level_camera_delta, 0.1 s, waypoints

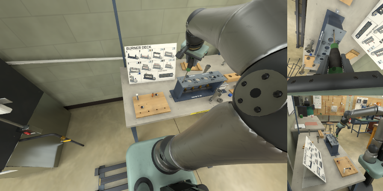R 264 317 471, 34 90 29, -65 0 76, 33. Base. Camera 635, 0 80 60, 100 0 0

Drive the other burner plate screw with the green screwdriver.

R500493499499501500467 B500499500
